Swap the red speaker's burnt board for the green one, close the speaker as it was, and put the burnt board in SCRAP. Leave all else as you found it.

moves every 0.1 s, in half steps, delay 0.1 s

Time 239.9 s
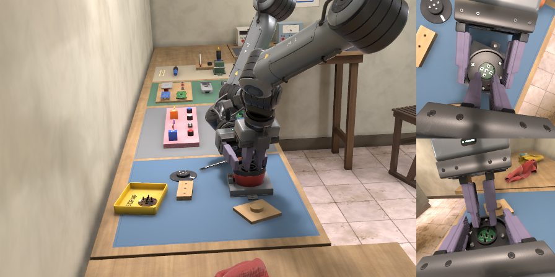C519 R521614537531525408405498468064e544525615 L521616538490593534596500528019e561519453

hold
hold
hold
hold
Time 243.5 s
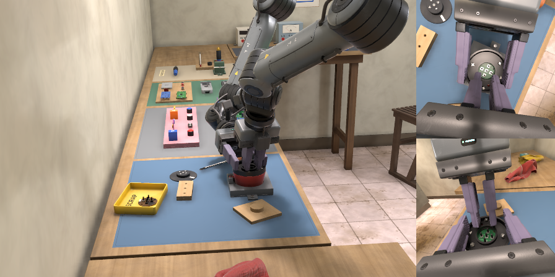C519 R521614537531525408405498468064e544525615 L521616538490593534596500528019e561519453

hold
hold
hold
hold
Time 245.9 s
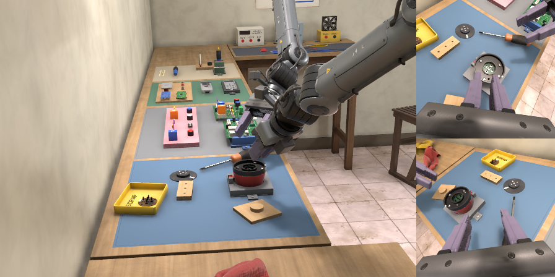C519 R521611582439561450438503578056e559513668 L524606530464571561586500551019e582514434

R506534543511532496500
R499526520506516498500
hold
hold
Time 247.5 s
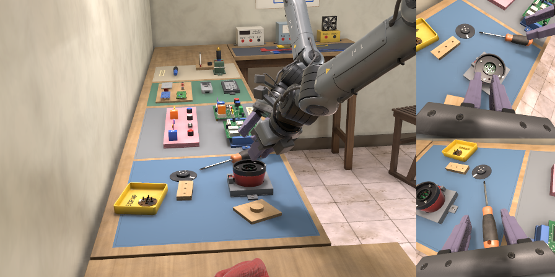C519 R522616588434565462450500587056e562516666 L524606530464571561586500551019e582514434

hold
hold
R498520501500502500500e496512484
R498542501500504500500
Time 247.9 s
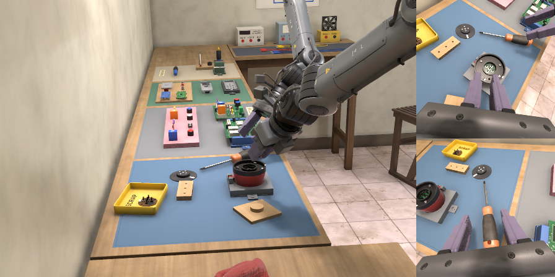C519 R522616588434565462450500587056e562517665 L524606530464571561586500551019e582514434

R497550497
R500550500500502500500
R501540502
R501528502
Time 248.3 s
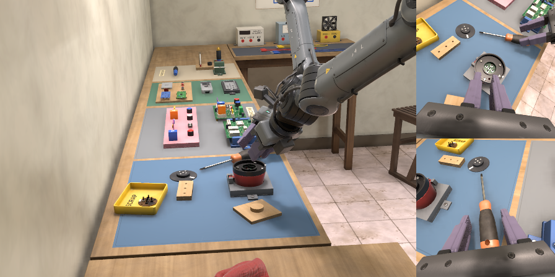C519 R522628588433564463452500588056e564522658 L524606530464571560586500551019e582514434

R500514500
R500504500
hold
hold
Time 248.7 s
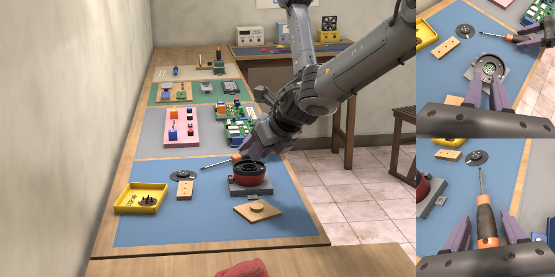C519 R522629588433564463452500588056e564523657 L524606530464571560586500551019e582514434

hold
hold
hold
hold
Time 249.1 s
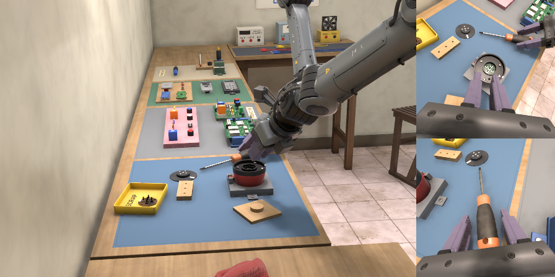C519 R522629588433564463452500588056e564523657 L524606530464571561586500551019e582514434

hold
hold
hold
hold
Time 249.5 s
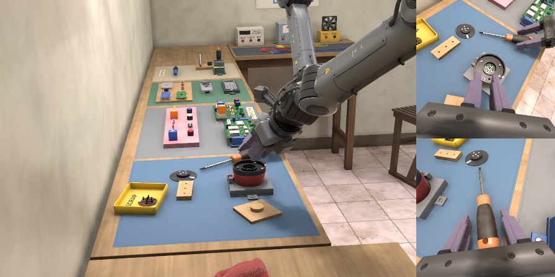C519 R522629588433564463452500588056e564523657 L524606530464571561586500551019e582514434

hold
hold
hold
hold
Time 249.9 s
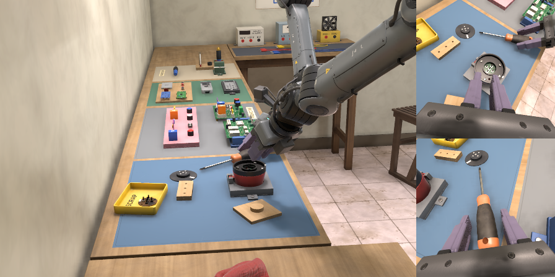C519 R522629588433564463452500588056e564523657 L524606530464571561586500551019e582514434

hold
hold
hold
hold
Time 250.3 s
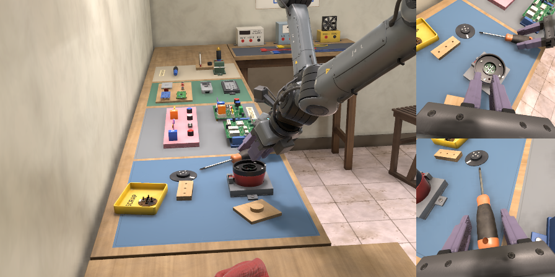C519 R522629588433564463452500588056e564523657 L524606530464571561586500551019e582514434

hold
hold
hold
R500500500500500500468 L500500500500500500540
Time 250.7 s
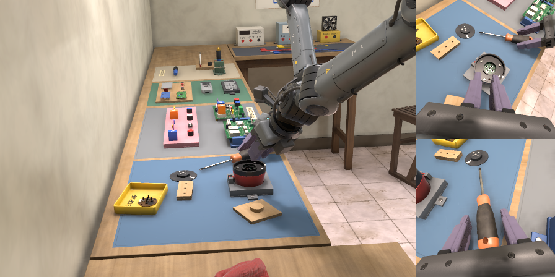C519 R522629588433564463452500588056e564523657 L524606530464571561586500551019e582514434

L500500500500500500540
L500500500500500500540
L500500500500500500540
L500500500500500500540
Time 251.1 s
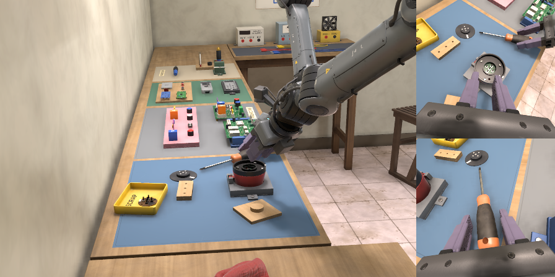C519 R522629588433564463452500588038e564523657 L524606530464571561586500551042e582514434

L500500500500500500540
L500500500500500500535
hold
hold
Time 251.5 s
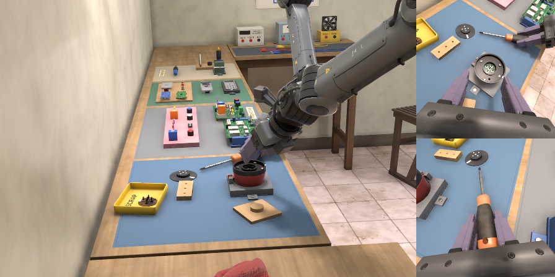C519 R522629588433564463452500588034e564523657 L524606530464571561586500551074e582514434

hold
hold
R500488500 L505486491
R500470500 L512466480
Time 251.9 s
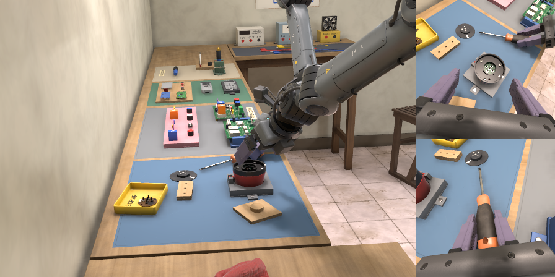C519 R522629588433565463452500588034e564523658 L524606530464571561586500551094e582513433

R499444496497500499500 L508450476503506507500
R498420494496500495500 L498442477507514519500
R495408483486498482500e471434563 L481450490512522532500
R493404466474494465500 L466466507516528541500
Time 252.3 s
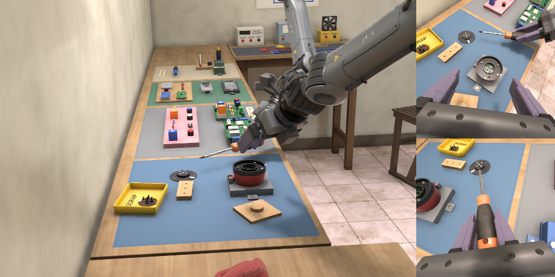C519 R522615587436566462452504588034e560513668 L525594525462565565589507545094e585506426

R493412454465494456500 L458478519517532545500
R495424448463494448500 L456482524517532545500
R495430438467492442500 L459486522517532545500e463516527
R492424430474492439500 L457488523517532545500e432502529
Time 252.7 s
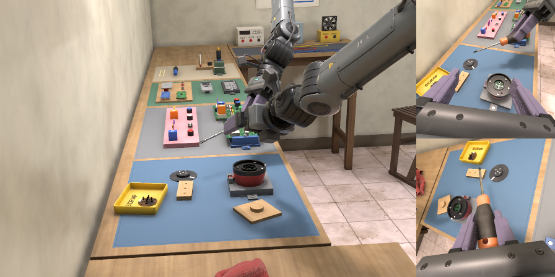C519 R521595575467573440458545579034e552498677 L515589530462540583590537524094e580509430

R486424422497494443500 L460488520514530542500e414492532
R482430417522492451500 L465488516512526536500e421492535
R480440422541492462500 L481492507509516522500e453496527
R481454434554492474500 L493498503504506509500
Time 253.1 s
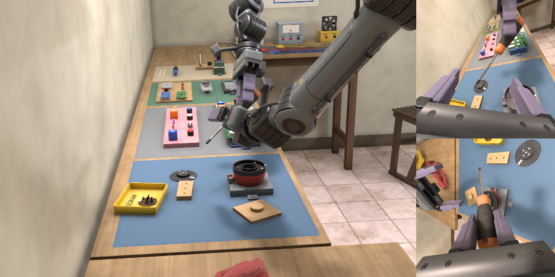C519 R518580558498586449472548583034e531491662 L507587533470523593581558512094e564508437

R481466447552492486500
R485474461542494492500
R491484478526496494500
hold
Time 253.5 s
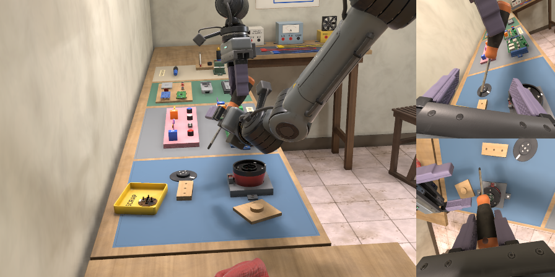C519 R515574550506597476471525592034e515486635 L508587533470523593580559511094e564508437

hold
hold
R499500498500500500500
hold
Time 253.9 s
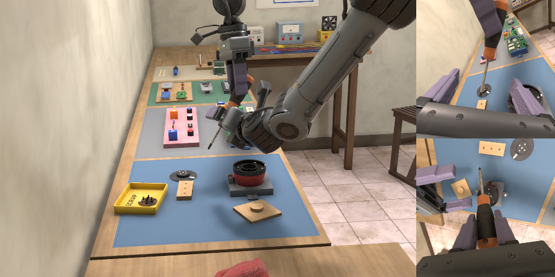C519 R515574549507597478471523593034e515486635 L508587533470523593580558512094e564508437

hold
hold
hold
hold
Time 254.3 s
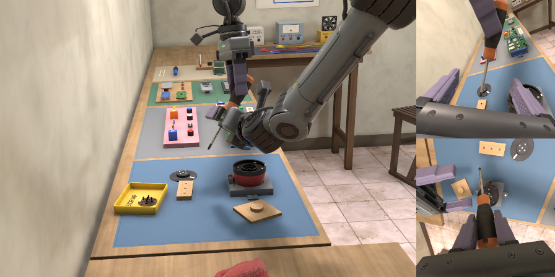C519 R515574549507597478471523593034e515486634 L508587533470523593580558512094e564508437

hold
hold
hold
hold
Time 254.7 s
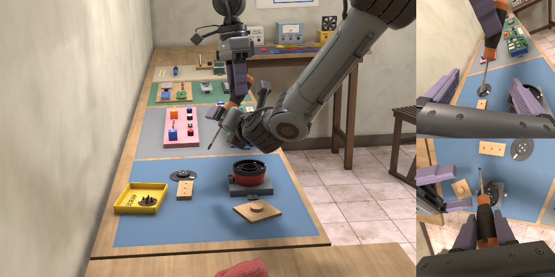C519 R515574549507597478471523593034e515486634 L508587533470523593580558512094e564508437

hold
L496504517500500500460
L490508534500500500460e475508525
Re495492498 L487508544500500500460e465506531
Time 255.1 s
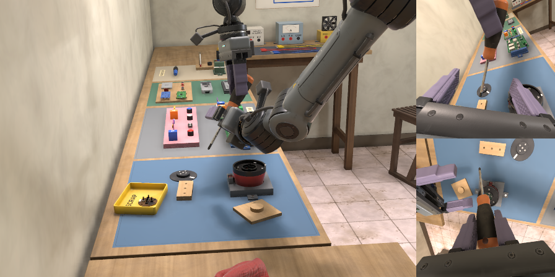C519 R515574549507597478471523593034e515486634 L507588537470523593580558512089e562509440

L486506542500500500460e469506531
R500498500 L489508532499500498460e479506528
L494506524499500498470e485504521
L496504512e492502512
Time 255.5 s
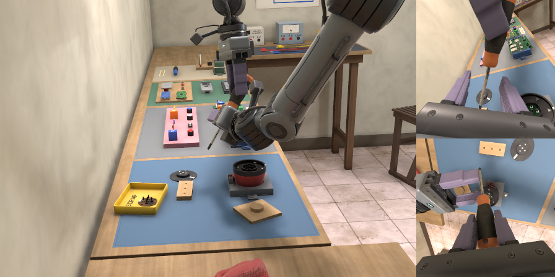C519 R515574549507597478471523593034e514485634 L504590544471523593581558511047e556510445

hold
hold
hold
hold
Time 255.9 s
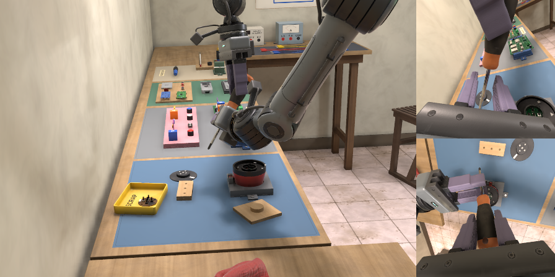C519 R515574549507597478471523593034e514485634 L504590545470523593581558511030e556510446

hold
hold
hold
L500500500500500500470
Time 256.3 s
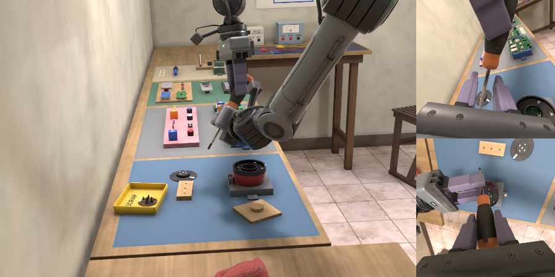C519 R515574549507597478471523593034e514485634 L504590545470523593581558511030e556510446

hold
hold
hold
hold
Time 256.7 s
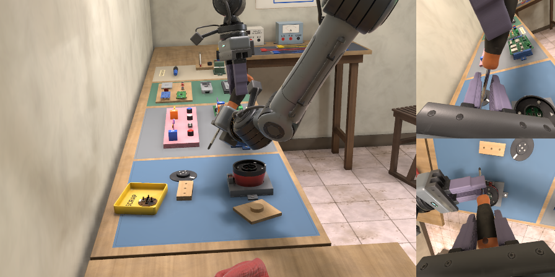C519 R515574549507597478471523593034e514485634 L504590545470523593581558511006e556510446

hold
hold
hold
hold
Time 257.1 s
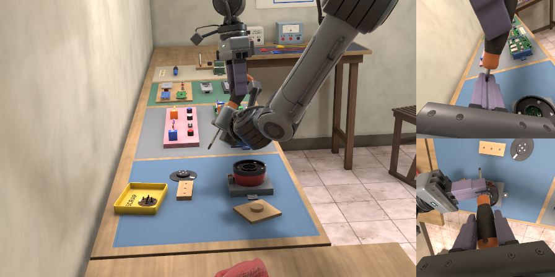C519 R515574549507597478471523593034e514485634 L504590545470523593581558511005e556510446

hold
R500500500500500500513
hold
hold
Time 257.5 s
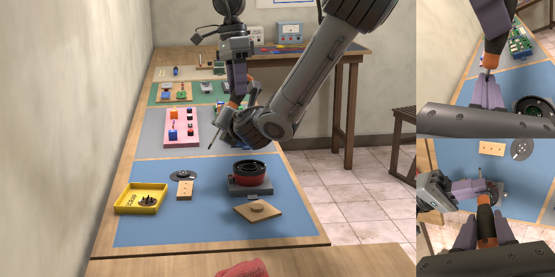C519 R515574549507597478471523593034e514485634 L504590545470523593581558511005e556510446

hold
hold
hold
hold
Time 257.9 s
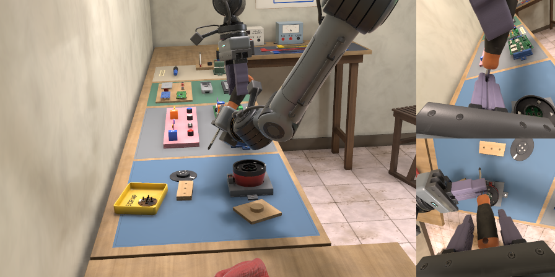C519 R515574549507597478471523593047e514485634 L504590545470523593581558511005e556510446

L503500501502498495500
L510502503505496485500
L517504504509494473500
L521506505510492466500
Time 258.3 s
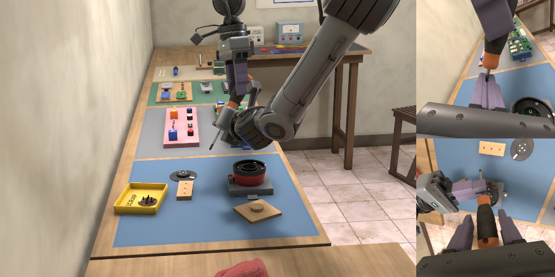C519 R515574549507597478471523593047e514485634 L506590545470523593586548516005e557511446

L524504506511490463500
L526502507513490461500
L527498509513490461500
L525496509511490461500
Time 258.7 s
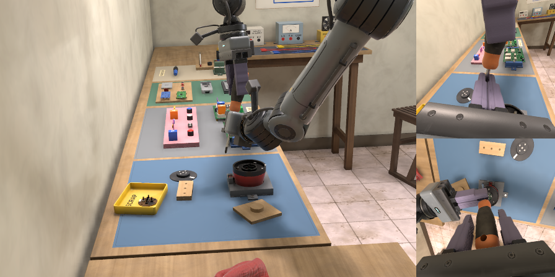C519 R515574549507597478471523593047e514485634 L511591547470523593594523525005e562513444

L522496506509492468500
L517496504508494477500
L510496505505498485500
hold
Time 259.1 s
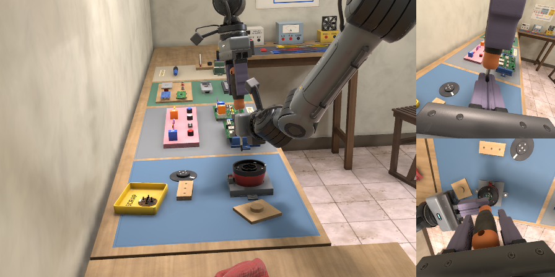C519 R515574549507597478471523593047e514485634 L515590548470523593595500531005e564514443

hold
hold
R500500500500500500473
hold
hold
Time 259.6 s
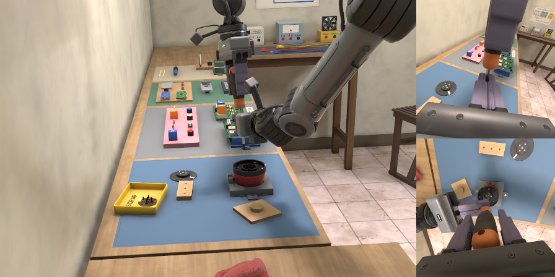C519 R515574549507597478471523593047e514485634 L515590548471523593595499530005e564513443

hold
hold
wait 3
R500502500 L500502500500500500540
R500504500 L500504500500500500540
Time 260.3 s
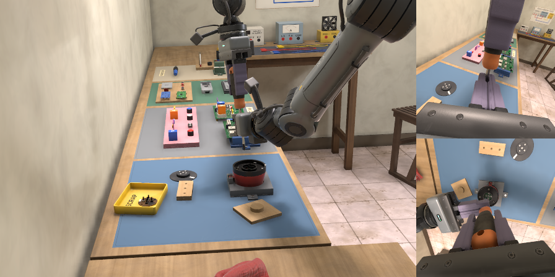C519 R515574549507597478471523593033e514485634 L515590548471523593595499530005e564514443

R500504500 L500506500500500500540
R500504500 L500504500500498500540
R500504500 L500504500500498500540
R500504500 L500506500500500500540
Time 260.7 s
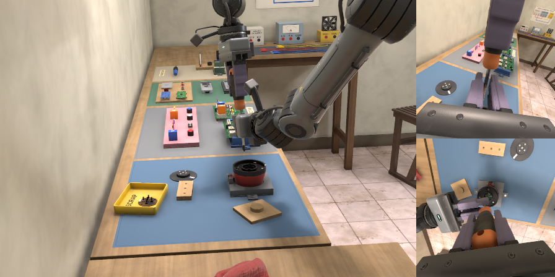C519 R515575549507597478471523593033e515485634 L515591548470523593595499531029e564514443

R500504500 L500506500500500500540
R499504498502508499500 L501504497500500500540
R499502498505544491500 L506508478500500500540
R498500494509582484500 L514516458500498500528
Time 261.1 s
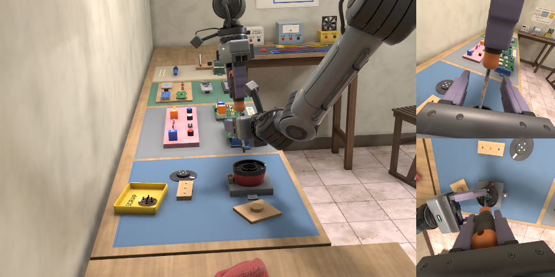C519 R515576549507598479477522595033e515487634 L515592548470523593595499531073e565514443

R495502493512600480500 L522536453497490499500
R495504493512604480500 L524556458493482498500
R491506495513604484500e504518477 L521574481492476497500
R490508491516606485500e494502468 L512582504491472495500
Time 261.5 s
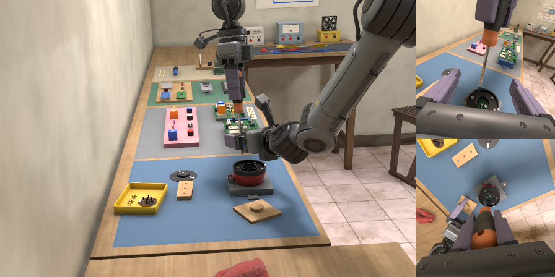C519 R514577548506598483559510580033e517492630 L520604538460527587591499542094e573519444

R489506489515606488500e485486461 L503574518492480497500
R491506488515606490500e484480459 L495560521495488498500
R493508488514606492500e484476455 L489542517
R500512485515606494500e484472448 L494526513
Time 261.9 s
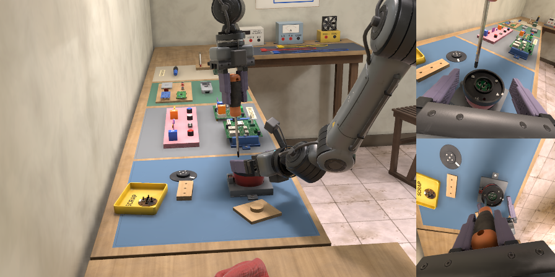C519 R512579545503600491599498513033e514488621 L520617543452531582586499551094e576528456

R504512483514606499500e490482446 L496512506
R504510483513608501500e491478443
R503506492509608501500e495486465
R499502498504600499500
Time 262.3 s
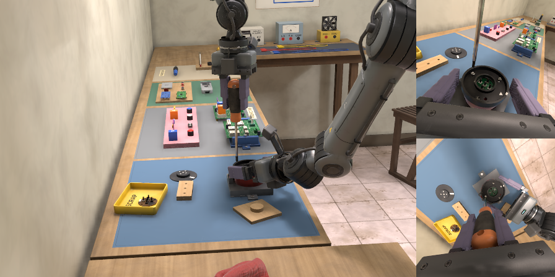C519 R513581542500600499584500446033e512484610 L520619543451531582586499551094e576529457

R501502502500562500500
R501502502500522500500
hold
hold
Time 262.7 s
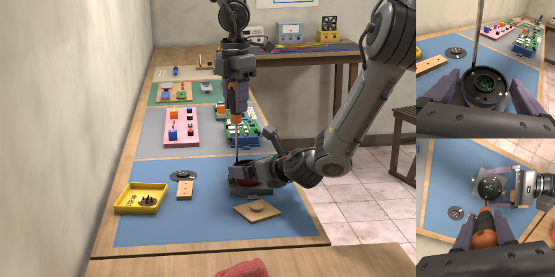C519 R513582542500600500558500418033e513487611 L520619543452531582586499551094e576529457

hold
hold
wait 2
R503498501
hold
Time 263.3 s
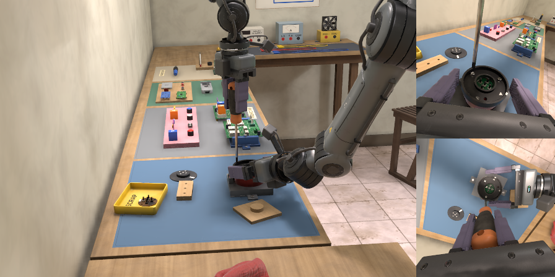C519 R513582542500600500558500419033e513487611 L520619543452531582586499551094e576529457

R500500500
hold
L500500500500500500478
hold
hold
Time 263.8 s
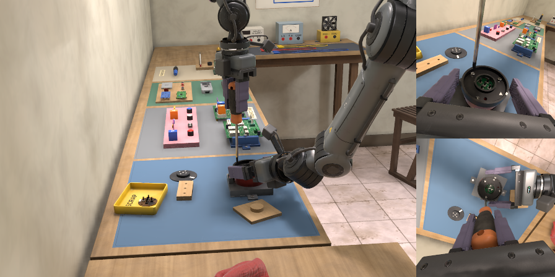C519 R513582542500600500558500418033e513487611 L520619543452531582586499551094e576529457

hold
hold
hold
hold
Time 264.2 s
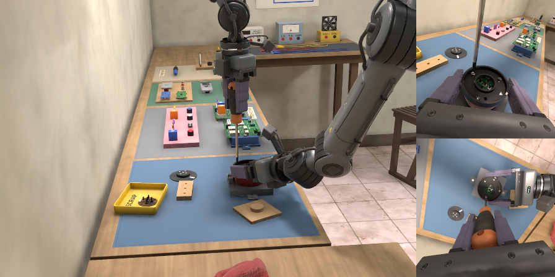C519 R513582542500600500558500419033e513487611 L520619543451531582586499551081e576529457

hold
R499498503498452501500e493480498
R499500503498402501500
R498500501498384501500
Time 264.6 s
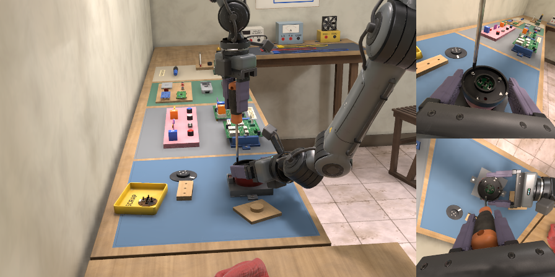C519 R513581543500600499576500435033e512483610 L520619543451531582586499551081e576528458

R502500499500382500500e488464485
R500498500500382500500
R499498498500382500500
R500500500500382500500e492460475
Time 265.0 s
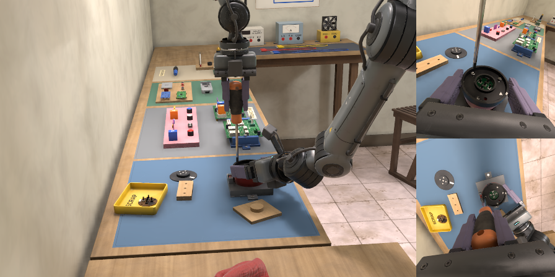C519 R513582543501600499598499519033e510476607 L520619543451531582586499551081e576529457

R502500499500382500500
R499500498500382500500
R499500498500382500500e498458467
R500500500500382500500
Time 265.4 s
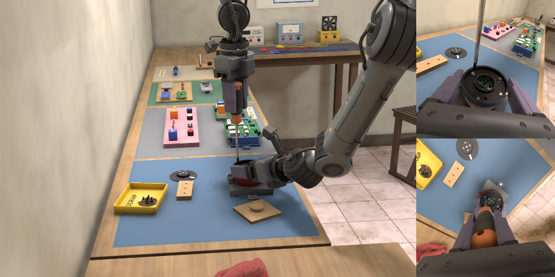C519 R513582542501600500547499588033e509467600 L520619543451531582586499551081e576529457

R500498500500382500500e501470476
R502500499500382500500e501490487
R500500500500382500500e501498491
R502500499500382500500e500500496
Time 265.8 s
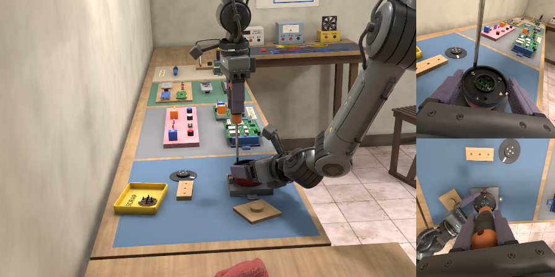C519 R513582542501600501460499592033e509463597 L520619543451531582586499551081e576529457

R500498500498382501500e500500504
R502500499500382500500e500498500
R500500500500382500500e500496496
R499500498500382500500e500496496
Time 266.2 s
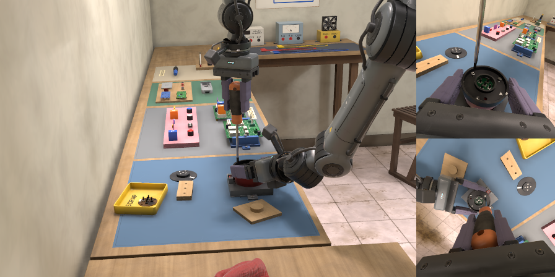C519 R513582542499600501401499515033e509463596 L520619543451531582586499551081e576529457

R498500501500382500500e500490496
R501500502500382500500e500488500
R501500502500390500500e500490500
R500500500500430500500
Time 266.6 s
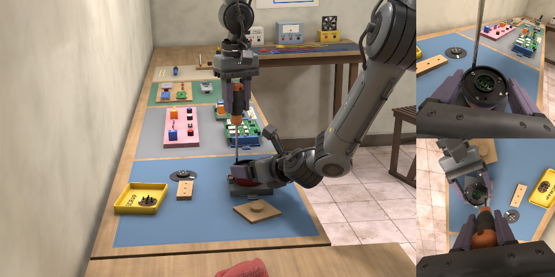C519 R513582542499600500419499442033e509461595 L520619543451531582586499551081e576528458

hold
R500498500500496500500
hold
R500500500
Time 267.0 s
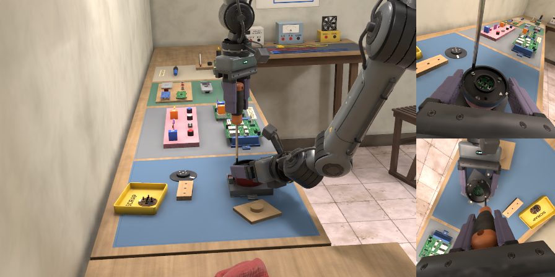C519 R513582542499600500433499426033e509460595 L520619543451531582586499551081e576528458

R500502500e500506504
R500514500e500526511
R499524498500508500500e501548519
R502518499500550500500e502564533
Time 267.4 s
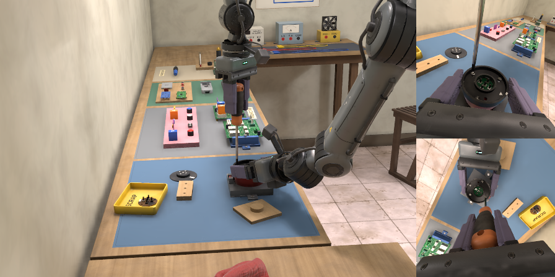C519 R513584542499600500432499427033e509466597 L520619543451531582586499551081e576529457

R500508500500594500500e505560539
R499508503498616501500
R501508502500620500500
R500508500500620500500
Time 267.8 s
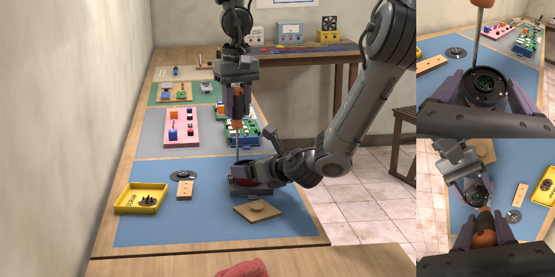C519 R513585542499600501401499487033e510477603 L520619543451531582586499551081e576528457

R501508502500620500500e508534514
R501508502500620500500e509532512
R501508502500620500500e510534515
R501508502500620500500
